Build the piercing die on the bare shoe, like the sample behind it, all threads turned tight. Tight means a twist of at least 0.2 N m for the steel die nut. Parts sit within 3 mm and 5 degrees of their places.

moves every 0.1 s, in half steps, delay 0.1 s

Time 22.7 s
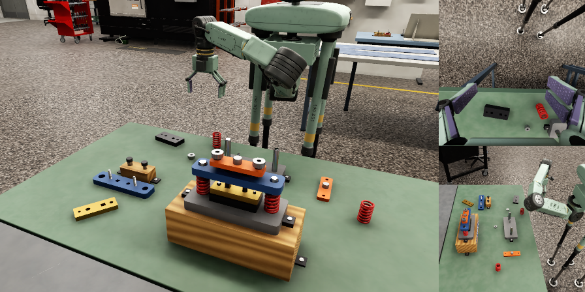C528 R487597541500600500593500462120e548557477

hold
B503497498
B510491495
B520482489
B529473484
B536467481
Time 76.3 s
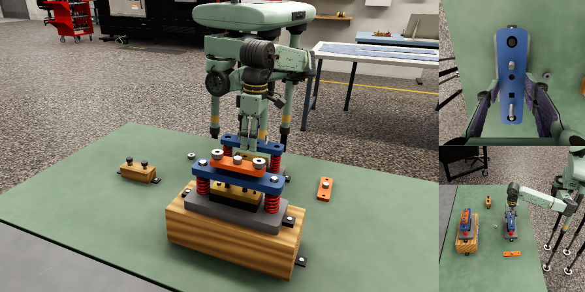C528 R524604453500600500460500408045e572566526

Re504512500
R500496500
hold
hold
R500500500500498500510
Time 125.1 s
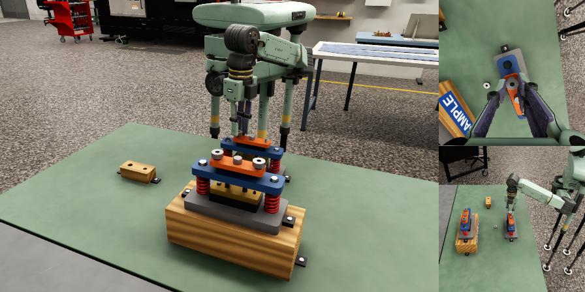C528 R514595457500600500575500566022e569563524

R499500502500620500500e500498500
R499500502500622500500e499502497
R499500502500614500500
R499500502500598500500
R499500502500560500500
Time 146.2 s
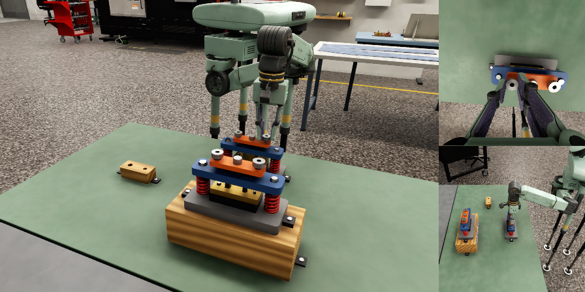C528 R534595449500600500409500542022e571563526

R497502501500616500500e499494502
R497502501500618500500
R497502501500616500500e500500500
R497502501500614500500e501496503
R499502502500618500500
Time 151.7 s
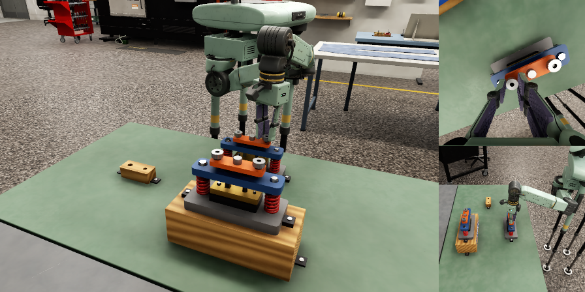C528 R534595449500600500442500582022e571563526

R497500501500622500500e500500500
R497500501500622500500e501496503
R499500502500620500500
R497500501500620500500e500500500
R497500501500622500500e499496502
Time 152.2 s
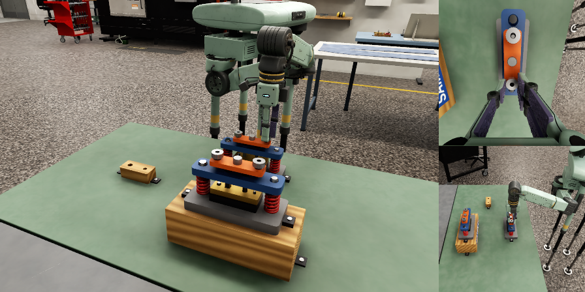C528 R534595449500600500548500588022e571564526

R499500502500622500500
R499500502500622500500e500498500
R499500502500614500500
R499500502500596500500e501504498
R497500501500560500500
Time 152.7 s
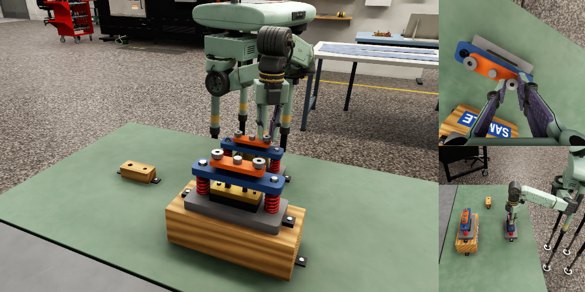C528 R534595449500600500599500489022e571564526

R499500502500522500500
hold
hold
R498500499500458500510
R498498499500418500505
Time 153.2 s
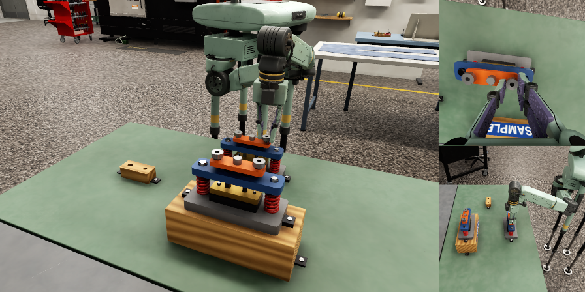C528 R534595449500600500596500472022e571564526

R500498500500392500500
R500496500500382500500
R500498500499378502500
R500498500500378500500e498492503
R502500501500380500500e501504498
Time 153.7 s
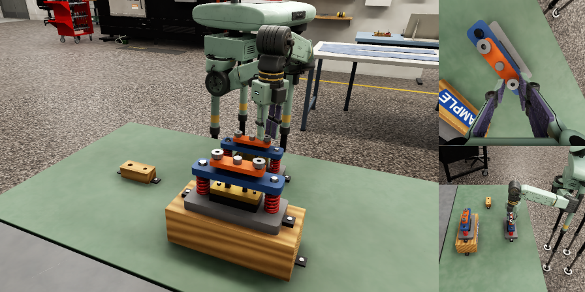C528 R533595449500600500579500561027e570559528

R501500498500378500500
R502500501500378500500e499496502
R502500501500378500500e502502501
R500500500500378500500e503506499
R500500500500378500500e500502500
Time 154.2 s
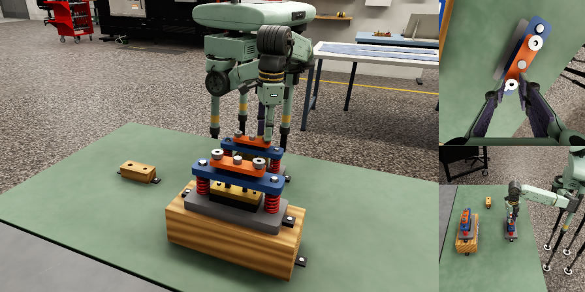C528 R534595449500600500481500598027e570559528

R500500500500378500500e499500502
R500500500500378500500e501500503
R500500500500378500500e502500501
R500500500500380500500e502502501
R500500500500376500500e502502501
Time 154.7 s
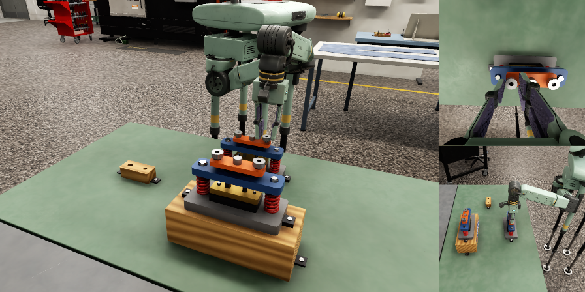C528 R534595449500600500404500527027e570559528

R500500500500376500500e500502500
R502500501500380500500e500500500
R500500500500378500500e501498503
R500500500500376500500e500498500
R500500500500378500500e501502498
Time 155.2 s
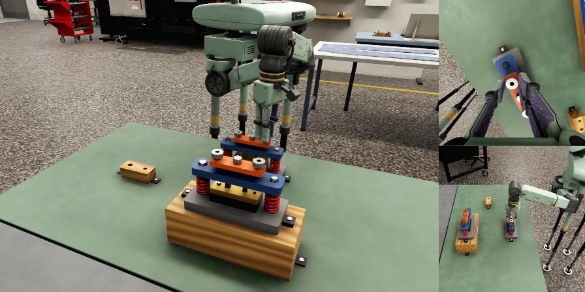C528 R534595449500600500434500425027e570559528

R500502500500388500500
R500504500500412500486e500502500
R500502500500482500500
R500500500500556500500
R500500500500600500500
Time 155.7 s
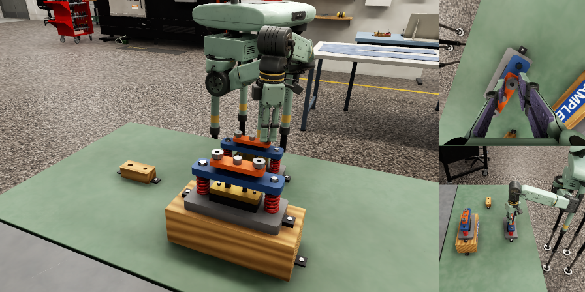C528 R534595449500600500498500400023e571561527

R500500500500616500500
R500500500500622500500e500506496
R500500500500622500500
R500500500500622500500e500500500
R500500500500624500500e499494502
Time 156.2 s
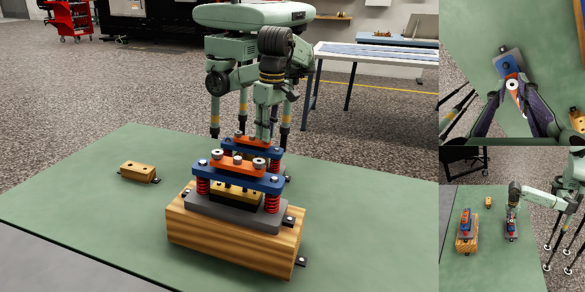C528 R534595449500600500418500442022e571563526

R498500499500624500500
R498500499500620500500e500500500
R498500499500622500500e499496502
R498500499500622500500
R498500499500624500500e500500500
